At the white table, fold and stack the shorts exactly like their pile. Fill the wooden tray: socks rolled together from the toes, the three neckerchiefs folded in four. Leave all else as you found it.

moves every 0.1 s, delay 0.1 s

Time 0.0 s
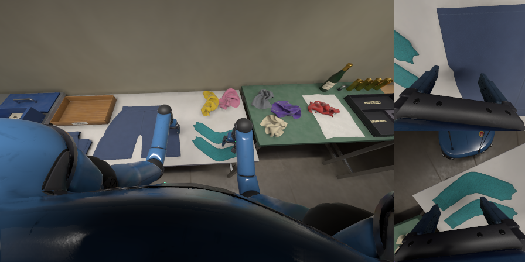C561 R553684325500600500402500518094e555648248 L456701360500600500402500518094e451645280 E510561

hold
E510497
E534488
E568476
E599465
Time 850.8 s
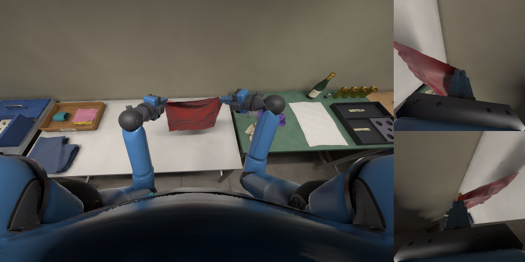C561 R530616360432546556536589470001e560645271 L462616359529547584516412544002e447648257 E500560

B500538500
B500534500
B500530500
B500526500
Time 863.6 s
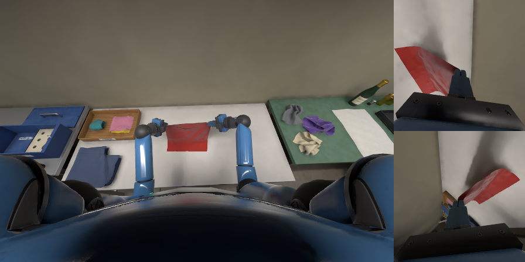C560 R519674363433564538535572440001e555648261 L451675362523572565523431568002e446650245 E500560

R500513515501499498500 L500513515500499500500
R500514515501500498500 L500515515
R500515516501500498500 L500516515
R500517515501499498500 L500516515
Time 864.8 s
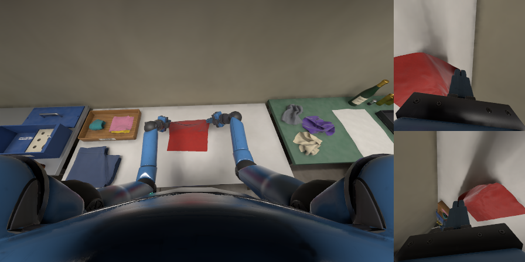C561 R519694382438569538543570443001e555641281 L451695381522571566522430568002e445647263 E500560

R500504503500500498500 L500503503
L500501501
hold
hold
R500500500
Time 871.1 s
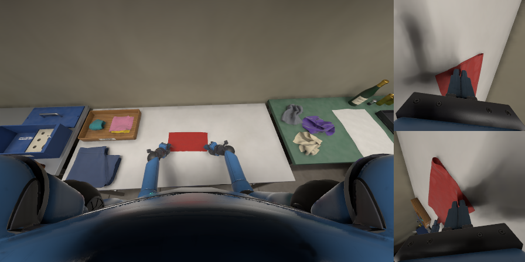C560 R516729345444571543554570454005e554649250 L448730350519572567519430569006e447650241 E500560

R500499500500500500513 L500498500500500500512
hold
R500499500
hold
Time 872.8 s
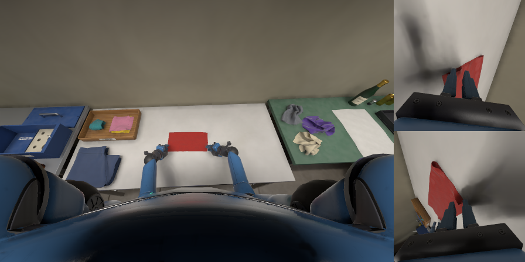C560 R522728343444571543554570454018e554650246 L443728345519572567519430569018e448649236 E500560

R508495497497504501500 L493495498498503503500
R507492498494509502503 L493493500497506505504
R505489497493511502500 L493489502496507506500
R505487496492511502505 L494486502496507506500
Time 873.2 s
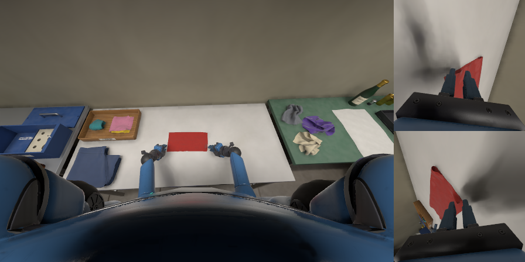C561 R526725341447573544548568445018e554650242 L440725344520575564527433570022e448649236 E500560

R505484497492510502500 L494484502496507506500
R505483497493510502500 L494483502496507506503
R504483498493510502500 L494482503496508506500
R504483498493511502503 L495483503497508506500
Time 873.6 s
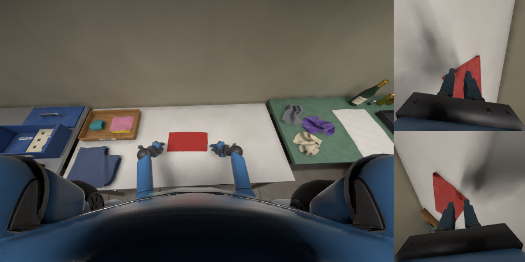C560 R528719340451576543538563432023e554649239 L438719345519579558539440570025e448649237 E500560

R503485498492511502500 L496485503497507506500
R502487499492510502500 L497487503496507506503
R502490500493510502500 L497490502496507506500
R501494500493510502500 L498494501496507505500
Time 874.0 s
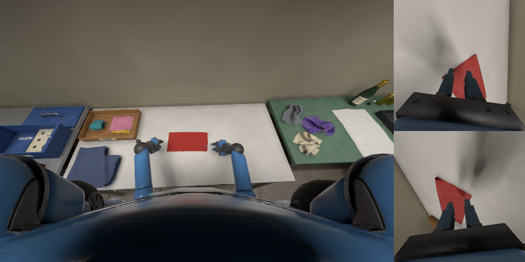C560 R529711339456580542523555419026e554649236 L436712346517585551553449567028e447650241 E500560

R500497500 L500497500498505503500
R500499500499502501503
L500500500500500500500
R500500499500500500500
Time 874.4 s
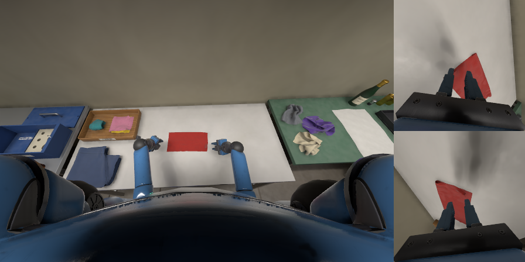C561 R529710339458581541515551415026e554649236 L435711346517586547559453565028e447650242 E500560

hold
R500500500500499500503
hold
R500499500500500500500
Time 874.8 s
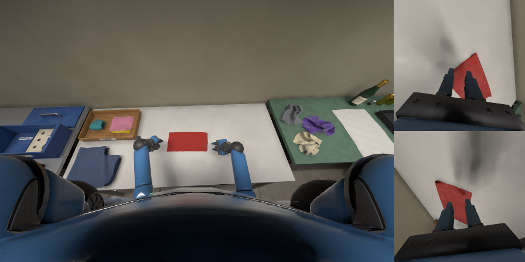C560 R529711339458581541516551415029e554649237 L435711346517586547559453566028e447650242 E500560

R500499500
hold
hold
R497499500499506502500 L503499502498503501500
R494499500498511503500 L505498504497506502500
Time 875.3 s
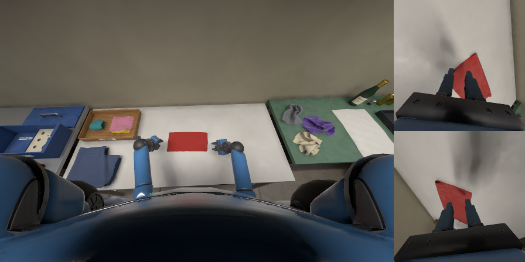C560 R529710339458581542512550414029e554649236 L436711347517587546560454565028e447650243 E500560

R493499500497513504500 L507498505497506503500
R492498500497513504500 L508499505496506503500
R491498499497513504500 L509498506496507503500
R490498499498513504500 L510497507497507502503
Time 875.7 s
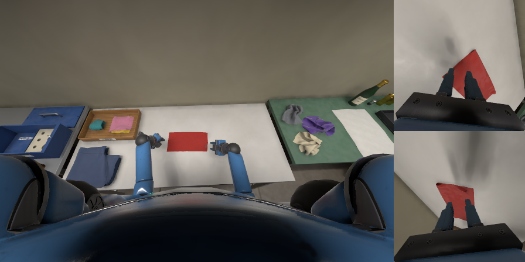C560 R525710339462581546492546412029e555649234 L439710349517590540569460561028e446649248 E500560

R490497500498513504500 L510498507497507502500
R489497500497512504500 L510498507496507503500
R488497500497512504500 L511498508496506503500
R488497500498513504500 L512497509497506503500
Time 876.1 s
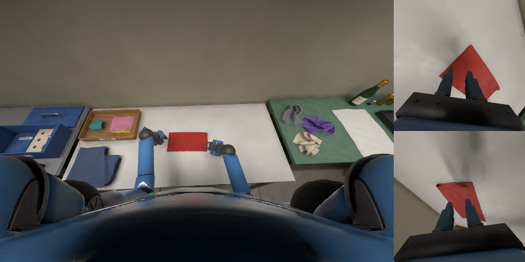C560 R521709339466580549475543413029e556649233 L443709352517592534575465556031e445649253 E500560

R488498500498513505500 L512497508496507502500
R487498500497513505503 L512497508496507502500
R487497500497513504500 L512496509497507503500
R487496500497513504500 L513497509497507503500
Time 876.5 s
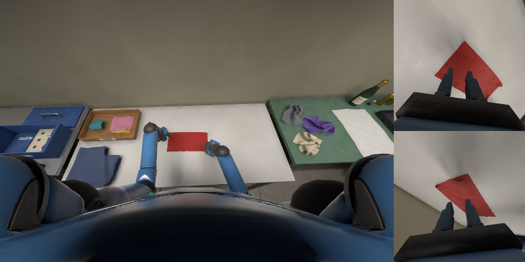C560 R515708339472580553453536420029e558649234 L449708356516595526583472549031e445648261 E500560

R486496500497513504500 L513497510496507502500
R486497500498513504500 L513497510496506502500
R486497500498513504500 L514497510497506503500
R486497500497513504500 L514497509497507503500
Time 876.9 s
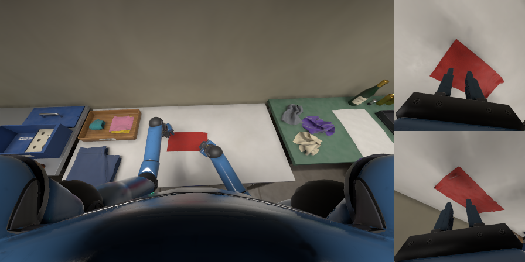C561 R509706339478581555436531430032e558649236 L455707361515597520588478542031e447646269 E500560

R486497499497512505500 L513496509497507502500
R486497499497512505500 L513497509496507502500
R486497500497513504500 L513497509496507503500
R486497500497513504500 L513497510497506503500
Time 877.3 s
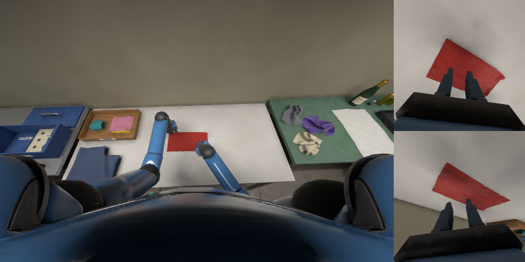C560 R503705339484582555422523442032e556650240 L461705365513598513593484533031e449643278 E500560

R487497500497513504500 L513497509497506503500
R487497500497513504503 L512497509496507502500
R487497500497513504500 L512497509496507502500
R488497500497512504500 L512497508497506503503
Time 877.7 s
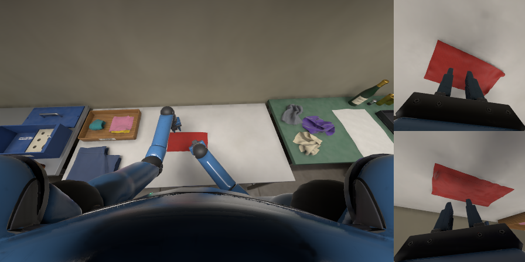C560 R497704339490583554410516459032e553650245 L466704369510599506596489524031e451639286 E500560

R488497500498512504500 L512497507497507503500
R489498499498513504500 L511497507497507502500
R490497500497513504500 L510497508497506502500
R490497500497513504500 L509497507496506503500
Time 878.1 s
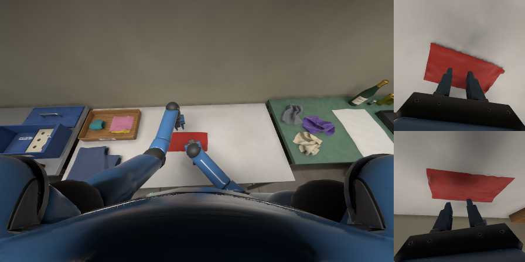C560 R492703339495585553403509476035e549649249 L471703372506600501599494515034e455634294 E500560

R490498500497513504500 L509498507496507503500
R492498500497512504500 L508498506497507503500
R493498500497512504500 L507498505497507503500
R494499499498512504500 L506498504497506502500
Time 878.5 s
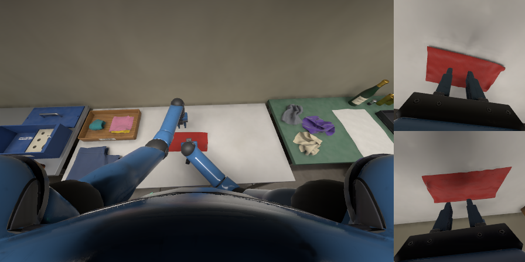C561 R488702339500587549400502495035e545648253 L475703375501600495600499504034e458628301 E500560

R496498500499508503500 L504498502498503501500
hold
R500500499
hold
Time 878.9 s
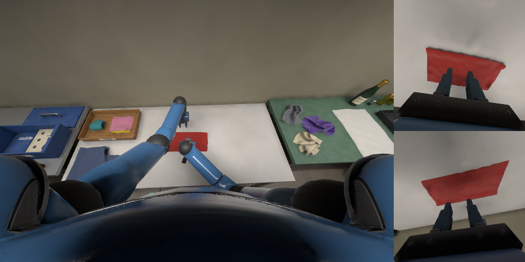C561 R487702339501587549400500503035e543648254 L476702375500600493600500502034e459625303 E500560

hold
hold
R500502500 L500502500
R500508500e499508501 L500508500e500507500
R500515500e499516501 L500515500e500516500
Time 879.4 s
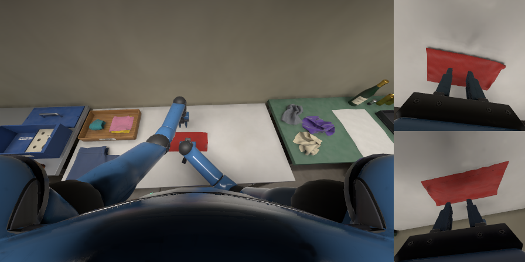C560 R487702339501587549400500502035e543649254 L476703375500600493600500502034e459626304 E500560

R500522500e499521501 L500522500e500520501
R500524500e499521501 L500525501e500519502
R500523500e500521500 L500523501e500520501
R500521500e500521500 L500521500e500521500
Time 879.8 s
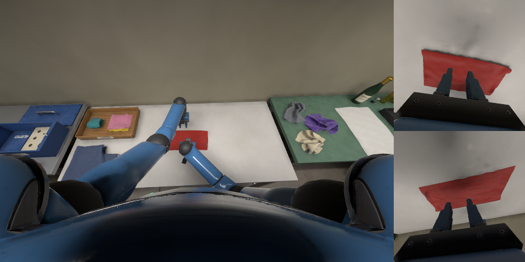C560 R487703339501587549400500502035e543648254 L476704375500600493600500502034e460625304 E500560

R500520500e499520501 L500520499e500521500
R500519500e499520501 L500519499e500520500
R500518500e500520500 L500518500e500521499
R500514500e500521500 L500514500e500523498
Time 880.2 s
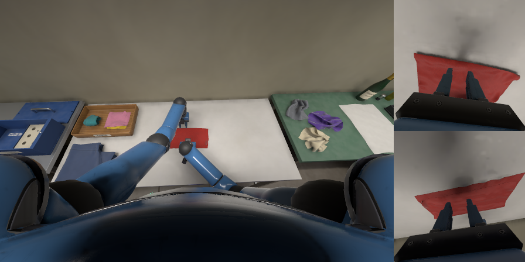C560 R487703339501587549400500502035e543649254 L476704375500600493600500502034e460626304 E500560

R500507499e500513500 L500507500e500515498
R500501499 L500501500
hold
hold
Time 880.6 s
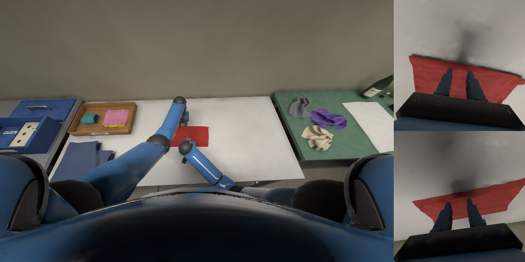C561 R487701339501587549400500502035e543648254 L476702375500600493600500502034e459625303 E500560

hold
R498501501 L502501500
R497503502 L505503500
R495505503 L508504499
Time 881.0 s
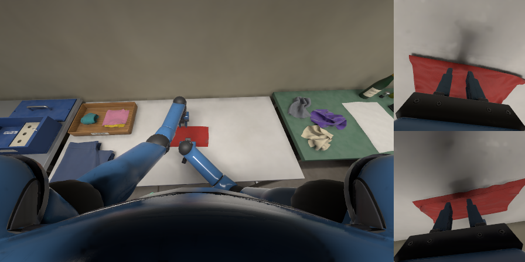C560 R487702339501587549400500502035e543648254 L476702375500600493600500502034e460625304 E500560

R493505504 L510505499
R492506505 L511507499
R493507505 L511507499
R494507504 L510507499
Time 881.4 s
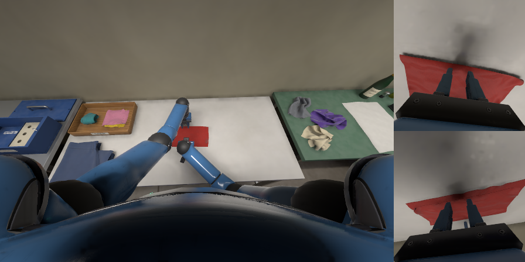C560 R484705341501587549400500502035e540647257 L481705375500600493600500502034e462623305 E500560

R496507502 L507506500
R498506501 L504506500
R498505501 L502506500
R498505501 L501505500
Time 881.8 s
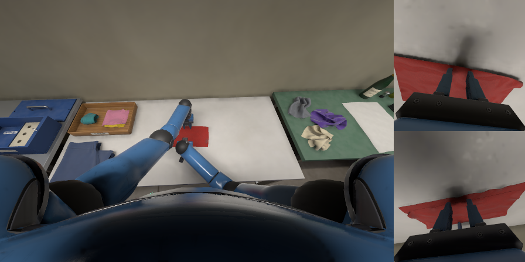C561 R482708342501587549400500502035e539647258 L483708375500600493600500502034e464620307 E500560

R499505500 L500505500
R500504500 L500504500
R500503500 L501502500
hold
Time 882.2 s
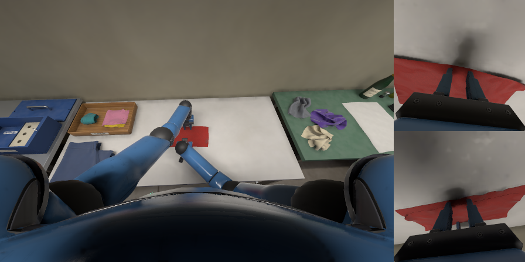C560 R482709343501587549400500502035e538647259 L484710375500600493600500502034e465619309 E500560

hold
hold
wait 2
R501503500499500500494 L499500500500501500494
hold
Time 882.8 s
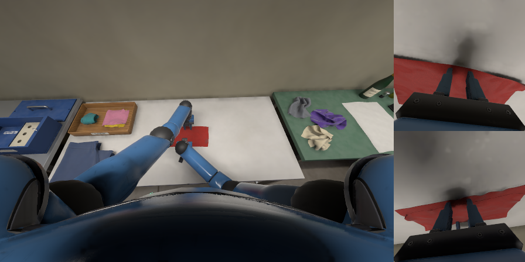C560 R482709343501587549400500502035e538647259 L484710375500600493600500501034e464619309 E500560

hold
hold
hold
hold
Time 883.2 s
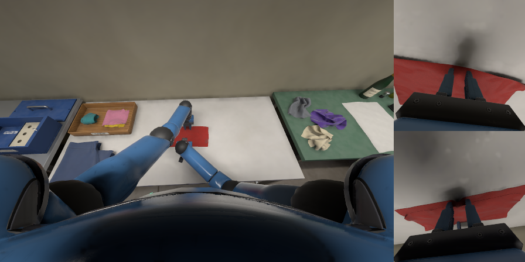C560 R482709343501587548400500502029e538647259 L484710375500600493600500501028e464619309 E500560

R501503499500500500494 L500500500500500500494
hold
hold
hold
R501503499499500500493 L500500501500500500495
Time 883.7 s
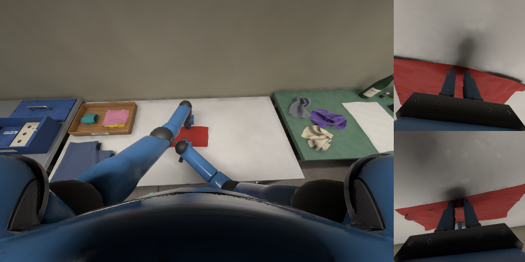C560 R482709343501587549400500502024e538647259 L484710375500600493600500501022e464619309 E500560

hold
L500500500
hold
R501503499500500500495 L500500500500500500494
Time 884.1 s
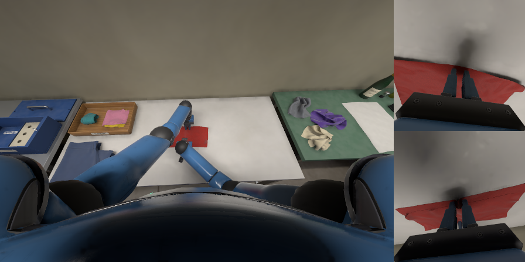C560 R482709343501587548400500502017e538647259 L484710375500600493600500501017e464619309 E500560

hold
hold
hold
R501503499499500500496 L500500500500500500497
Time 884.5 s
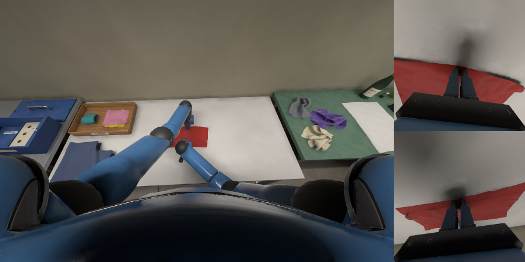C560 R482709343501587549400499502012e538647259 L484710375500600493600500501011e464619309 E500560

hold
hold
hold
R501503500500500499495 L500500500500500500495
hold
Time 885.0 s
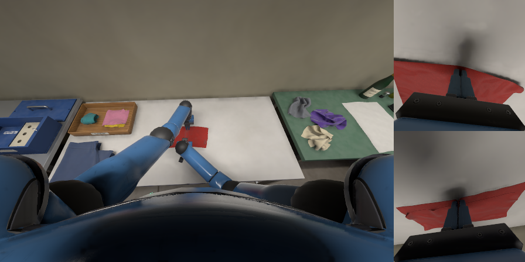C560 R482709343501587549400499502002e538647259 L484710375500600493600500501000e464619309 E500560

hold
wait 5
L500498501
L499495502
L499494503
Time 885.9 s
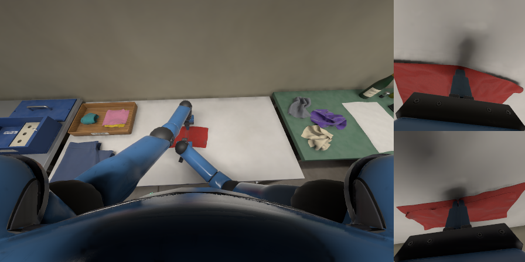C560 R482709343501587549400500502002e538647259 L484710375500600493600500501000e464620309 E500560

L499494503500499500511
hold
hold
L500500500
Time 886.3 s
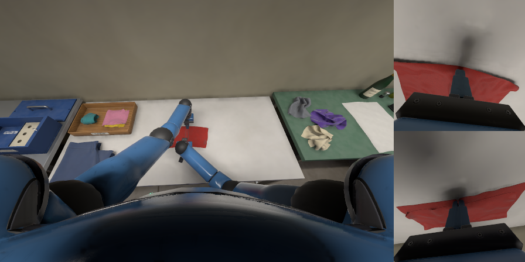C560 R482709343501587549400500502002e538647259 L483708376500600493600500502000e464620308 E500560

hold
hold
L500500500500501500512
hold
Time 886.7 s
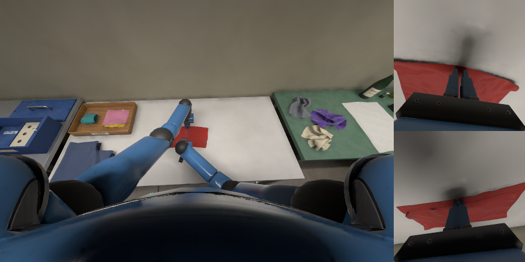C560 R482709343501587549400500502002e538647259 L483708376500600493600500502018e464620308 E500560

L500500500500500500511
hold
hold
hold
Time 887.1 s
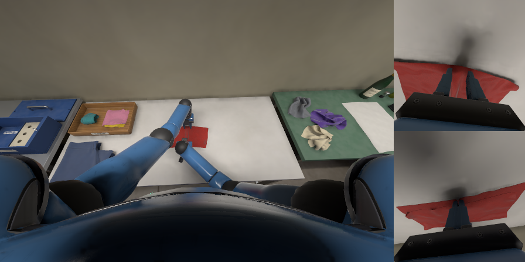C560 R482709343501587549400500502002e538647259 L483708376500600493600500501034e464620308 E500560

hold
L500501501
L500502501
L500503500
L499504500
L500505500
